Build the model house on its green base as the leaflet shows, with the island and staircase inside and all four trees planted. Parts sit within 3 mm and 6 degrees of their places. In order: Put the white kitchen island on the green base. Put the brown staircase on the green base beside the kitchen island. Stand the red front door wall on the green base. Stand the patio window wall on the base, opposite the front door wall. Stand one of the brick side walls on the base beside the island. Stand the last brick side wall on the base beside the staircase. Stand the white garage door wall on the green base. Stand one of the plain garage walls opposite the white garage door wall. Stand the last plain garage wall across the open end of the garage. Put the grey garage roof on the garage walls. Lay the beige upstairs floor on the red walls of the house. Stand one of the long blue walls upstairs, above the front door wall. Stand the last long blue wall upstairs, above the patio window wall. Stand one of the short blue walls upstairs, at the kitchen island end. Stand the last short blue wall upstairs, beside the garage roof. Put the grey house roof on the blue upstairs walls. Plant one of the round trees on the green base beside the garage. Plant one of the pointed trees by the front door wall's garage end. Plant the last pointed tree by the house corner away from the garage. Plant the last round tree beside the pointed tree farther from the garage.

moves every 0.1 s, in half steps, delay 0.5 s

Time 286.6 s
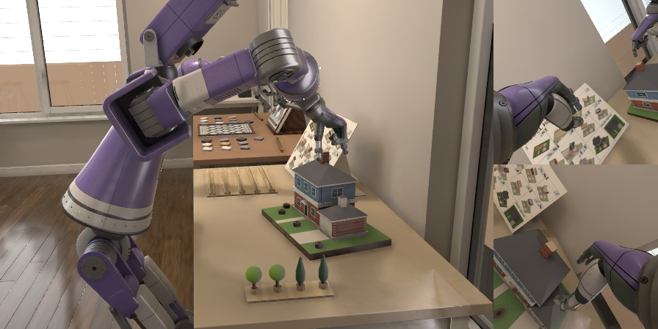C516 R557591594513598486580498560057t515499624i515597625m506544575r490540566e512517518 L519569701541591490412542522012t514467624i523439625m506439625r490460566e407555710

R430536395490464485500t500501500i500497500m500500499e363582395
R425536398493466485500t500501500i500497500m500500498r500500499e341584415
R425536404494468487500i500499500m500499500r501500500
R426536408494470487500t500502500i500501500m500500501r500500501
R430532420496472488500r500500501
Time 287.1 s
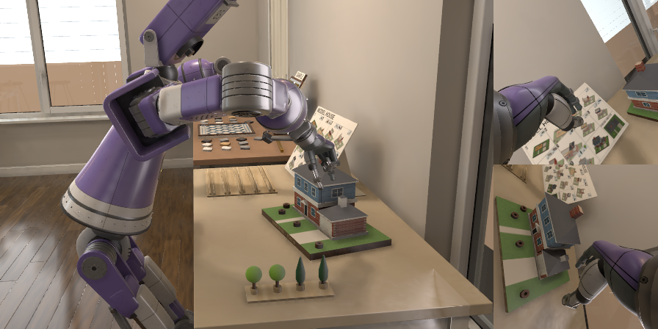C516 R545602560535592483547498588042t516507624i515584625m506544575r490540566e488536477 L519569701541591490412542522012t514467624i523439625m506439625r490460566e407555710

R433532423497476490500
R436532428497478490500e388478508
R436534428497478490500e402478515
R436538428497478490500e402508525
R437540432500478490500e406534533
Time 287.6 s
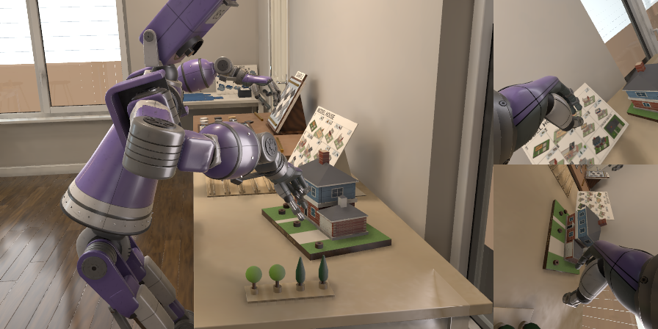C516 R527610536551585490520499598038t515509624i515582625m506543574r491540566e452552463 L519569701541591490412542522012t514467624i523439625m506439625r490460566e407555710

R452538454501482492500e439534526
R474534475501488494500e476526515
R491524486
R498510494
hold
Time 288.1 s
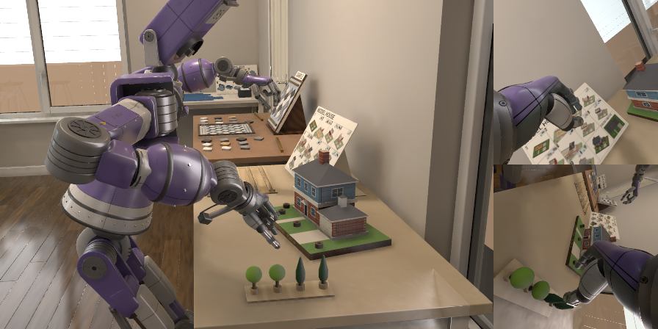C516 R507620515561579502497500600038t515510624i515583625m506544575r490540566e414555468 L519570701541591490412542522012t514467624i523439625m506439625r490460566e407555710

hold
hold
hold
R508506504
R517516505
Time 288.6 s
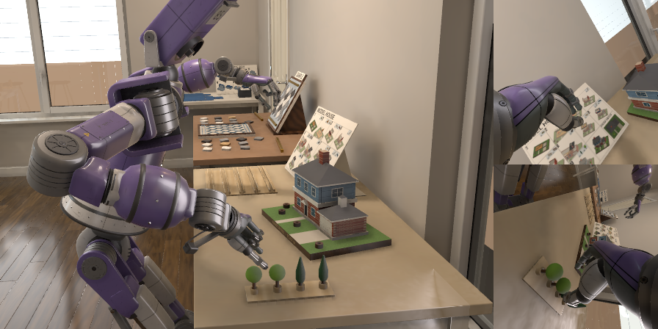C516 R502626509564576507490500599038t515510624i515583625m506544575r490540566e411558470 L519569701541591490412542522012t514467624i523439625m506439625r490460566e407555710

R521524504
R524528501
R525530503
R525528503
R520522502
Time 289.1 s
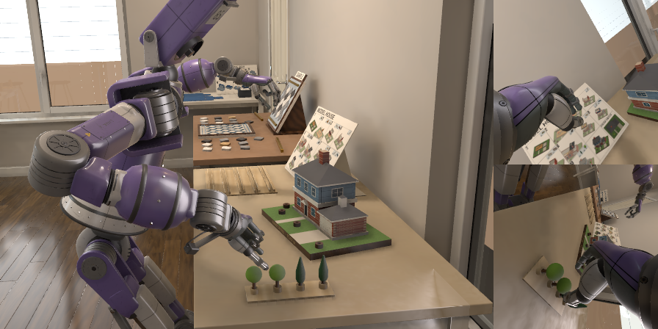C516 R503627510564577507490500599038t515510624i515583625m506544575r490540566e412558470 L519569701541591490412542522012t514467624i523439625m506439625r490460566e407555710

R513516500
R506508501
hold
hold
Rt500502500i500497500
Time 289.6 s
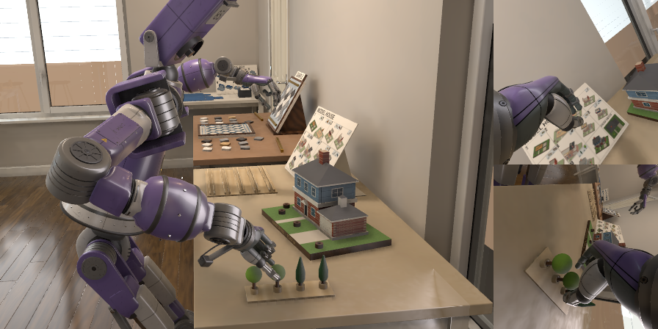C516 R510634511564577507490500599038t515510624i515583625m506544575r490540566e421561467 L519569701541591490412542522012t514467624i523439625m506439625r490460566e407555710

Rt500505500i500495500
Ri500495500
Rt500504500i500495500
Rt500504500i500495500
Ri500495500
Rt500504500i500495500
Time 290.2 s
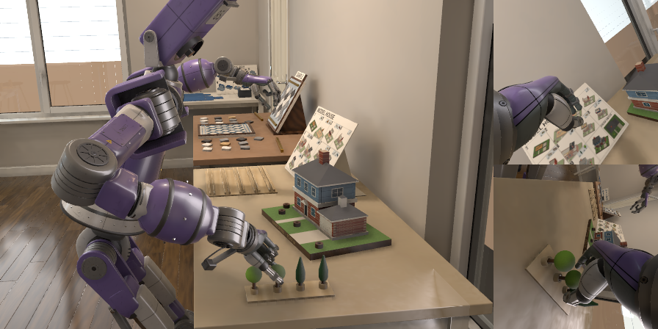C516 R511636511564577507490500599037t515511624i515582625m506544575r490540566e424562466 L519569701541591490412542522012t514467624i523439625m506439625r490460566e407555710

Rt500504500i500495500
Rt500504500i500495500
Rt499504500i499495500
Rt500502500i500498500
Rt500506499i500494499m500500498r500500498
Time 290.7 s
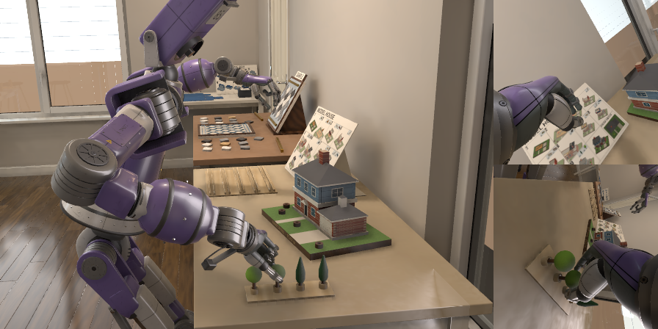C516 R511636511564577507490500599026t515517624i515574625m506544575r490540566e424562466 L519569701541591490412542522012t514467624i523439625m506439625r490460566e407555710

Rt501510498i502490497m500500497r500500497
Rt501511498i502489497m500500497r500500497
Rt501513497i502488497m500500497r500500497
Ri501488498m500500497r500500497
R500492500m500500497r500500497
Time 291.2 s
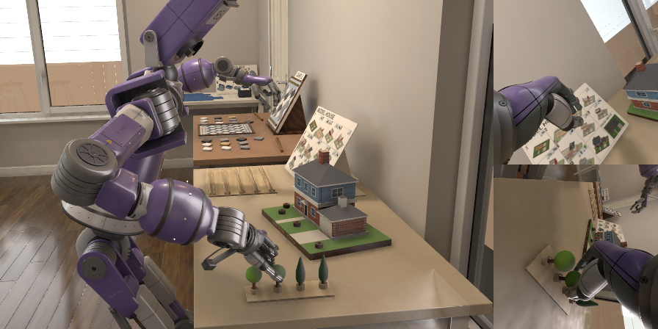C516 R511636511564577507490500599022t515520625i515570626m506544575r490540566e424562466 L519569701541591490412542522012t514467624i523439625m506439625r490460566e407555710

R500478500t501512498m500500497r500500497
R500454500
R500436500m500500497r500501497
R500456500
R500484500i501488497m500500497
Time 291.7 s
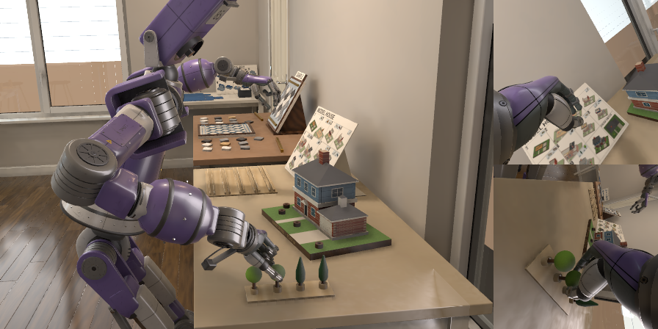C516 R511636511564577507490500599020t515522624i516569626m506544570r490540561e424562466 L519569701541591490412542522012t514467624i523439625m506439625r490460566e407555710

Rr500501499
hold
Rm500501498r500501499
hold
hold
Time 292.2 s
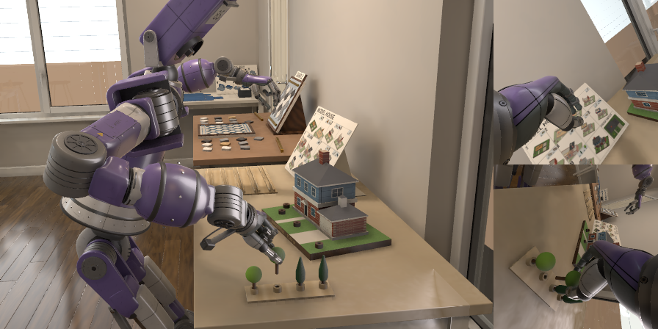C516 R511625511564577507490500599020t515521624i516569626m506544565r490541557e420558467 L519569701541591490412542522012t514467624i523439625m506439625r490460566e407555710

R514480517500490500500
R529460539500478500500
R546460566500464500500
R559466586497450500500
R567478595497446500500
R572486601499442498500
R571496600500444500500e681468541
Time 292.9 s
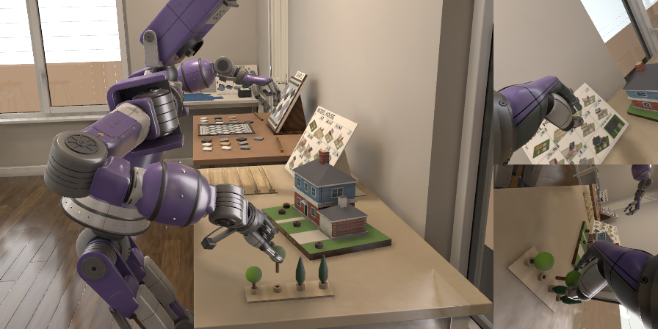C516 R512623512564577509487500599021t515521624i515568626m506545562r490542556e422558466 L518569701541591490412542522012t514467624i523439625m506439625r490460566e407555710

R567506598499446498500e664488560
R559522591499450498500e639510570
R553530578500456497500e612528571
R534536552502472499500e570538554
R516536526500488500500e532534530
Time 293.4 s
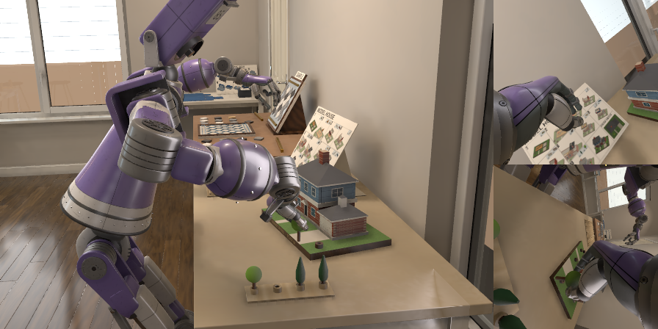C516 R527615536554577534445501583021t515521624i515568626m506545562r490542556e460550464 L519569701541591490412542522012t514467624i523439625m506439625r490460566e407555710

R505522509499496498500e513520513
R501508502
hold
hold
hold
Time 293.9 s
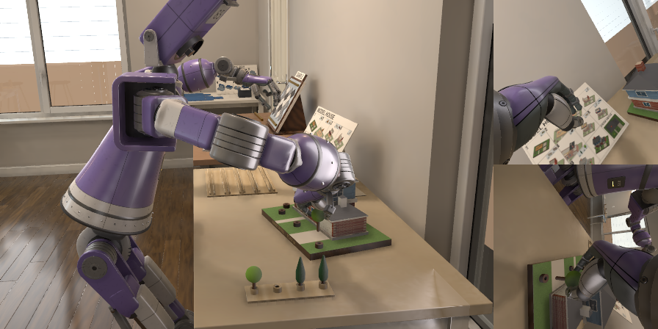C516 R542622559535577554415502553021t515521624i515568626m506545562r490542556e495555483 L519569701541591490412542522012t514467624i523439625m506439625r490460566e407554710

R500508500
R500516500
R501520502498500501500e501520504
R501520502
R500516500
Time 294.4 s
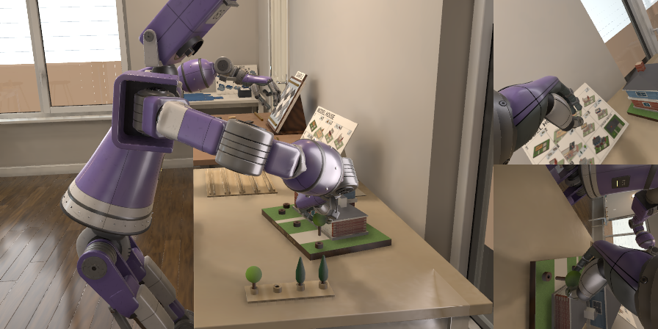C516 R542624560535577554414503552021t515521624i515568626m506545562r490542556e495556483 L519569701541591490412542522012t514467624i523439625m506439625r490460566e407555710

R500510500
R500508500
R500508500
R500506500
hold
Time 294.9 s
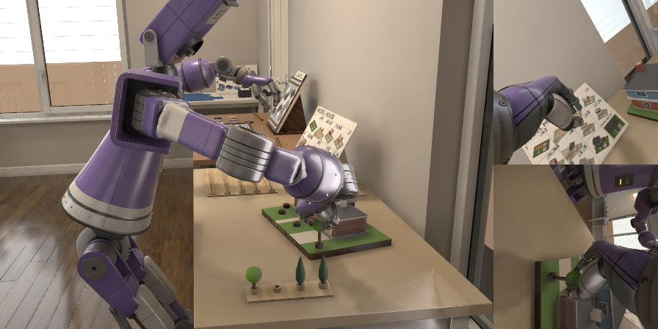C516 R542629560534577553414502552021t515521624i515568626m506545562r490542556e496559484 L519569701541591490412542522012t514467624i523439625m506439625r490460566e407555710

Rt501513497i501489497r499501500
hold
hold
R500488500
R500478500
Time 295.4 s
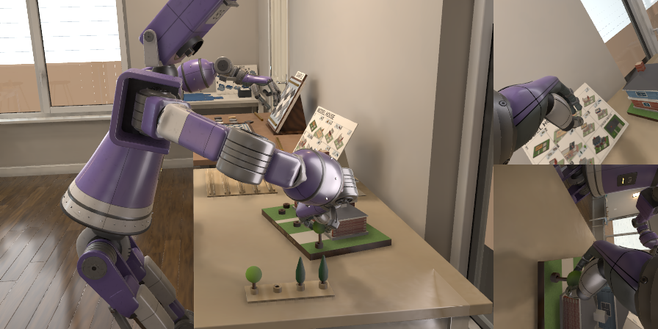C516 R542631560534577553414502552019t515522624i515567625m506545562r490542556e496561484 L519569701541591490412542522012t514467624i523439625m506439625r490460566e407555710

R500476500
R500478500
R500486500
hold
hold
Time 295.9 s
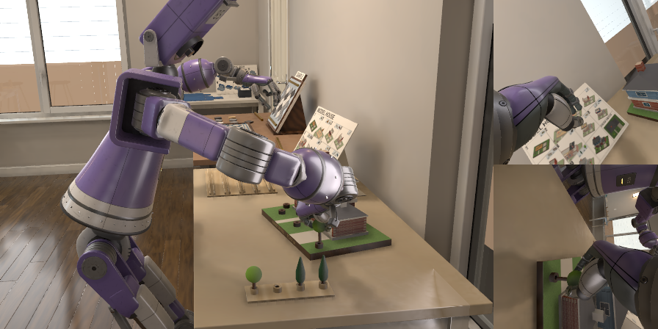C516 R543628560535577553414503552018t516523624i515568625m506545562r489543556e496560484 L519569701541591490412542522012t514467624i523439625m506439625r490460566e407555710

Rt500511498i502488497
hold
hold
R500500500501500504500
R499504498501500507500
R500518500
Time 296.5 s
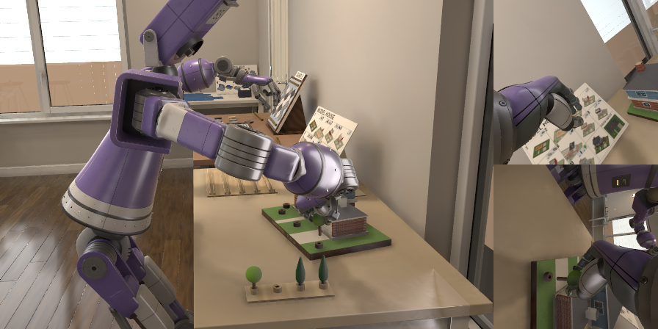C516 R542625560535577553414503552018t515523624i515567625m506545562r489543556e495559483 L519569701541591490412542522012t514467624i523439625m506439625r490460566e407555710

R500530500
R500524500
R500514500e500514503
R500510500e498514501
R500508500
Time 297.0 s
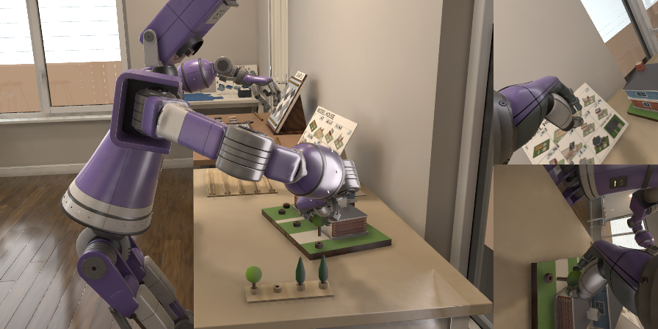C516 R542627560532578554414500552018t515523624i515567625m506545562r489543556e496560484 L519569701541591490412542522012t514467624i523439625m506439625r490460566e407555710

R500504500
hold
hold
hold
hold
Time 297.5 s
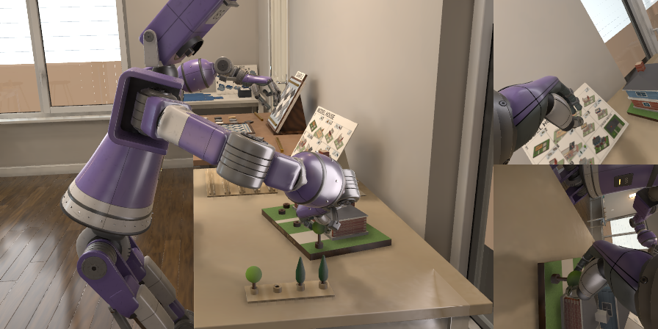C516 R542631560532578554414500552018t515523624i515567625m506545562r489543556e496563485 L519569701541591490412542522012t514467624i523439625m506439625r490460566e407555710

R500510500
R500518500
R500514500
hold
R500502500
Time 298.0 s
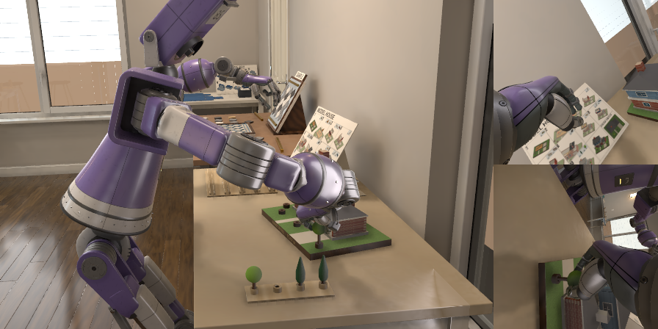C516 R542631560532578554414500552018t515523624i515567625m506545562r489543556e496563485 L519569701541591490412542522012t514467624i523439625m506439625r490460566e407555710

hold
hold
hold
Rt501509498i501492498
Rt500503500i500497500
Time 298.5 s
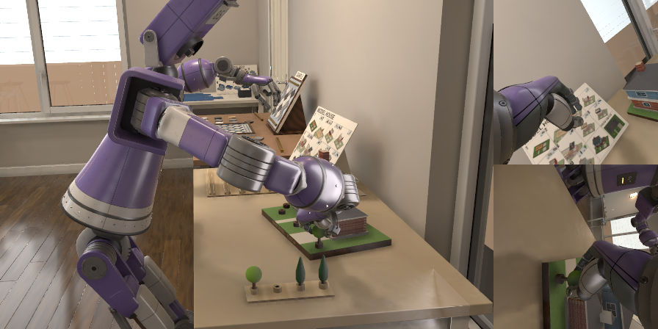C516 R542634560532578554414500552018t515523624i515567625m506545562r489543556e496564485 L519569701541591490412542522012t514467624i523439625m506439625r490460566e407555710

Rt500499500i500501500
Rt500498500i500501500
Rt500498500i500502500
Rt500498500i500502500
Rt500495500i500507500m500499502r500499501
Rt500494500i500509500m500499506r500499505
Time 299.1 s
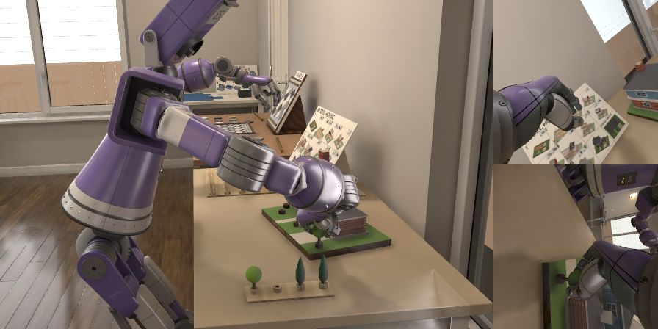C516 R542634560532578554414500552019t515523624i515568625m506545562r489543556e496565485 L519569701541591490412542522012t514467624i523439625m506439625r490460566e407555710

hold
Rm500500506r501499505
Rm500500506r501499505
Rm500500505r500499504
R499498498r500499503
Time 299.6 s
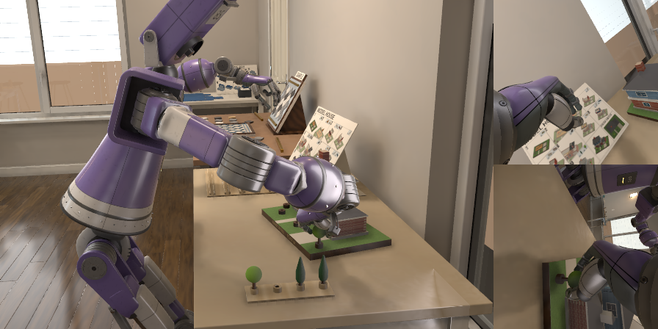C516 R542634560532578554414500552026t514518624i515573625m506544563r489543557e496565485 L519569701541591490412542522012t514467624i523439625m506439625r490460566e407555710

R497488493m500500502
R490476485
R483460473
R479450465
R486462473
